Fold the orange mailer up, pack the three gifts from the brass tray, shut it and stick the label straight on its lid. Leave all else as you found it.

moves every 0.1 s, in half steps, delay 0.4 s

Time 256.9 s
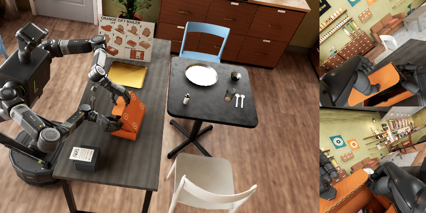C547 R482811498595528516525468409000t521540623i521557627m504551625r488550621l472549609e398789446 L481793519511599490403513521049t515485624i521421626m504422625r488421622l472419609e437759607

Lm500501500
hold
Lm500502500
Rt499510496i500491497m501500500
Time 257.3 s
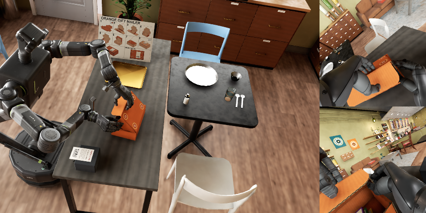C547 R482812498595528516525468409000t520540623i521557627m504551625r488550621l472549609e398789446 L482796518489599494403491522050t515485624i521421626m504420625r488421622l472419609e437761601

R499500502t499504499i500497499m501500500
R495500504501500503500t500499500i500501500m500501500e497514498
R494498506503500504500t500499500i499501500r500502500l500502500e495520497 Lm500502500
R494496506503500504500t500498500i499501500m499502500r500503500l500503500e495518497 Lm500502500
Rt500498500i500502500m500503500r500503500l500504500e494514499
R497494505t499494500i500507500m500506500r500506500l500505500
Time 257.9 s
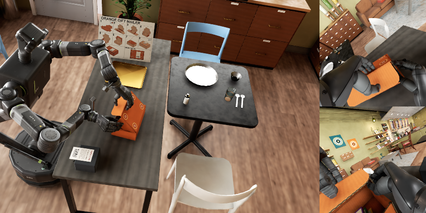C547 R481812498595529516525468408001t520539624i521558627m504551626r488550621l472549609e398790446 L482796518489599494403491522049t515485624i521421626m504421625r488421622l472419609e437761601

Rt497488501i500506497m500513500r500513500l500515500e496514500
R496496503t496483501i500516498m500512499r500518501l500519500e495520497
R486496504t496480500i500515498m500514499r500520501l500518501e490526497
R473494508t497485500m500515500l500516500e487530495
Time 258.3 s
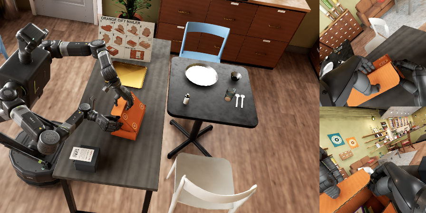C547 R481812499594530516525470408005t520537624i521561628m504554626r488553621l472552609e397793446 L482796518489599494403491522049t515485624i521421626m504421625r488421622l472419609e437761601

R447494509t498493500i500505500r500509500l500511499e477542492
R428496505498498503500t499499500e464548482
R440488480484488516500e448514454
R463478452467476534500l500501500
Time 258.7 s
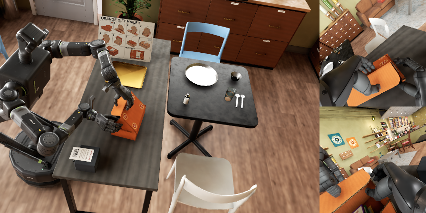C547 R478811499594530516525470408044t516516624i521578625m504572625r488575622l472575610e395798446 L482796518490599494403491522049t515485624i521421626m504422625r488421622l472419609e437761601

R480472438458468543500 Lm500500499
R487474442458464545500
R496480450460462546500
R507482458462460547500 Lm500500501
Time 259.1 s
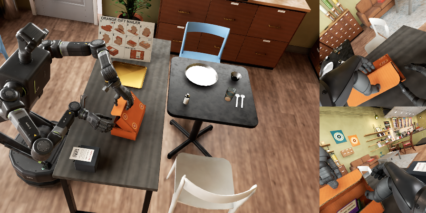C547 R467810496588544519537464414049t515515624i521579626m504578625r488579622l472581609e385800437 L482796518490599494403491522049t515485624i521421626m504422625r488421622l472419609e437761601

R520486465465458547500 Lm500500501
R528492474469456547500e497438496
R540498481472452546500
R549498486472448542500
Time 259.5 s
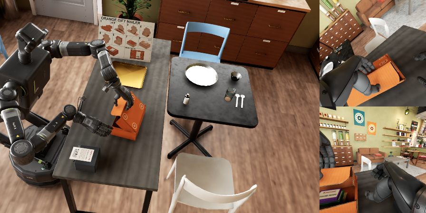C547 R465807484561576522570461441049t515515624i521579626m504578625r488579622l472581609e372784425 L482796518490599494403491522049t515485624i521421626m504421625r488421622l472419609e437761601

R557504488475442532500
R562510491477436521500
R566516493483434506500
R567522494490436494500
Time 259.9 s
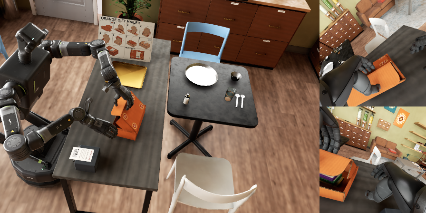C547 R472807479526595520595479475049t515515624i521579626m504578625r488579622l472581609e374772426 L482796518490599494403491522049t515485624i521421626m504421625r488421622l472419609e437761601

R574532503494440485500
R583542515495442484500
R585552536498458487500
R579560556498478492500
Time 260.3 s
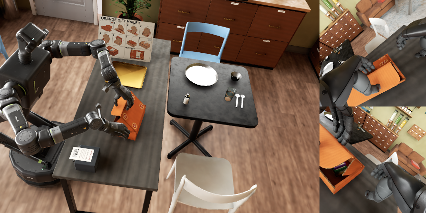C547 R485810477511598516597486522049t515515624i521579626m504578625r488579622l472581609e385773433 L482796518490599494403491522049t515485624i521421626m504421625r488421622l472419609e437761601

R550558558498492495500
R515548547
R490532526498500499500e499512502 L491504504496500482500
R484516516 L484516507491500454500
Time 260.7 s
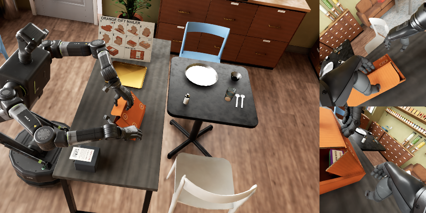C547 R503821483513597518584479550049t515515624i521579626m504578625r488580622l472581609e401783449 L482797518490599494403491522049t515485624i521421626m504421626r488421622l472419609e437761601

R484508512 L481526510485500437500
R485504510 L482530508485500437500m500501499e502522545
R490502506 L489532503488500447500
L500530500493500471500
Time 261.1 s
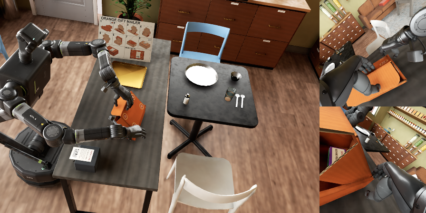C547 R504829490514597518583479551049t515515624i521579626m504578625r488580622l472581609e402786452 L481798519505600491403506522049t515485624i521421626m504421626r488421622l472419609e437762606

R497500501 L510530499498500492500
L518528496501500507500t500500501
L520526497503500515500m500501501
L517524498503500515500
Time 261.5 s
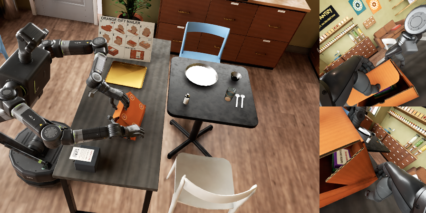C547 R503830491514597518583479551049t515515624i521579626m504578625r488580622l472581609e401787450 L480803519539591483411542520049t515485624i521421626m504421625r488421622l472419609e438766612

L509526500503500511500
L501526503501500503500
L494526503498500495500i500501500r500502500l500502500
L488526505t500492499i500504500m500503500r500506500l500506500e501512503
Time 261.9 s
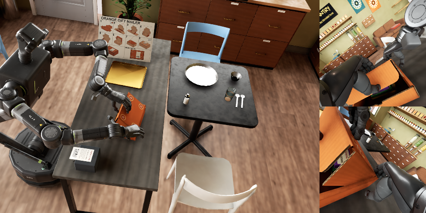C547 R503830491514597518583479551049t515515624i521579626m504578625r488580622l472581609e401787450 L484809518532594484408534520051t515487625i521421626m504421625r488421622l472419609e438769611

L485526506t500491499
L486522504502500508500r500501499
L484520505505500516500m500504499r500502499
L471514507504500525500
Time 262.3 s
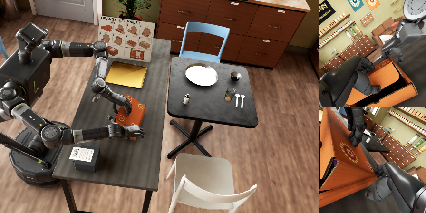C547 R502830491514597518583479551049t515515624i521579626m504578625r488580622l472581609e401787451 L483813519533593484409535520053t515489625i521421626m504420625r488422622l472421609e438771611

L460512510506500531500r500501500
L468512507507500536500t501495499m500505499r500498500l500496501
L484514505507500536500t500504500i500497500m500502500r500496500l500495500e501496487
L495518502505500528500l500495500
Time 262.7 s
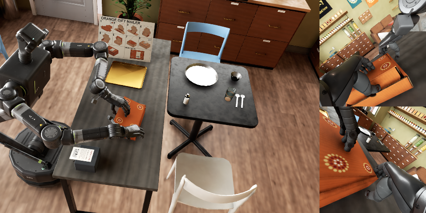C547 R503830491514597518583479551049t515515624i521579626m504578625r488580622l472581609e401787451 L480817519526595486407529521051t515486625i521423626m504418626r488423621l472424609e439772611

L497514501503500515500
L497508501
hold
Lm500502501
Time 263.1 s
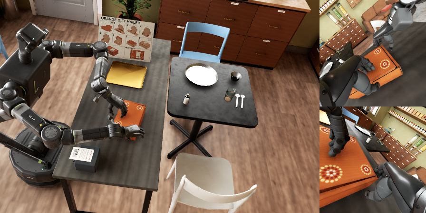C547 R503830491514597518583479551049t515515624i521579626m504578625r488580622l472581609e401787450 L475820520502600491403504522047t515483624i521422626m504420625r488421621l472420609e439771610

hold
R498494499t500498500i500501500m500502500r500501500l500501500 L499496502
R499482486 L498478503
R495460472 L496454511500502500500
R478430462 L490428542499510497500m500500499
R454410467501500498500 L482424577498522495500m500499499e485468592
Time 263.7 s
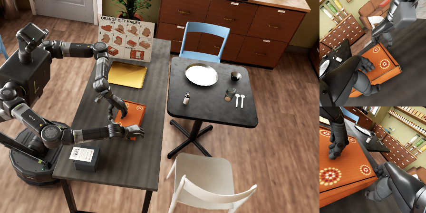C547 R503830491514597518583479551049t515515624i521579626m504578625r488580622l472581609e401787450 L474821520499600491402501522049t515485624i521421626m504421625r488420621l472419609e439772609

R430414498506502497500 L477442611496530491500e472482631
R415432537513502493500 L472466627496534491500m500499500e459504647
R411462569517500491500e444490445 L472484631496536491500e443518647
R415480583518502489500 L475488630496536491500e428520641
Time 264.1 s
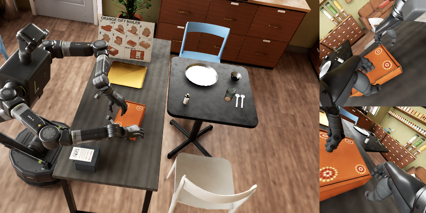C547 R500820485514597518583478551052t515513624i521580626m504580625r488580622l472582609e397782444 L473811526499600491404502527048t515485624i521421626m504422625r488420621l472419609e437766619

R414490592519502490500 L475486630496538491500
R415492594522502489500 L472486631498538492500
R417498595522500489500 L472486631499538490500
R417496595522500489500 L472486631497538489500
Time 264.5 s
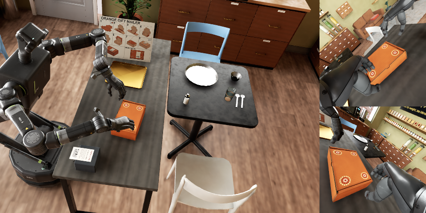C547 R485808491519595525583471548052t515513624i521580626m504580625r488580622l472582609e387779434 L469805548504599489412508547049t515485624i521421626m504421625r488420621l472419609e430767643

R418496594521502491500 L473486629496538491500
R418496594521502491500 L474486628498536492500
R419496595520502488500 L475486621498534492500
R420496593520502488500 L477488611498532492500
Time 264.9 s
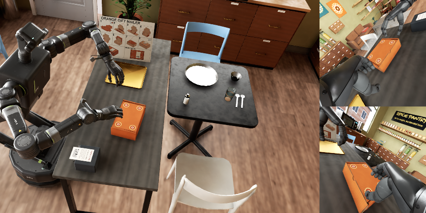C547 R467807514529588539580456541052t515513624i521580626m504580625r488580622l472582609e379781429 L463802579508598484431517571049t515485624i521421626m504421625r488420621l472419609e404773674

R423496588520502488500 L483490582498524495500
R432494576518502489500e522580547 L490492550499516497500
R448494556514502492500e519560540 L494496522
R467496534510502494500e511538529
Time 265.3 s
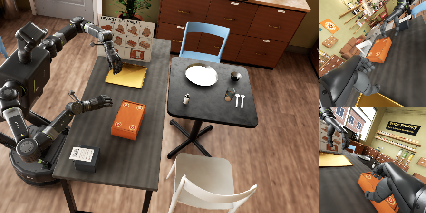C547 R450806534536579550576445533052t515513624i521580626m504580625r488580622l472582609e381797433 L458799604510597479452523585049t515485624i521421626m504421625r488420621l472419609e384775685

R482496515e505518516
hold
hold
hold
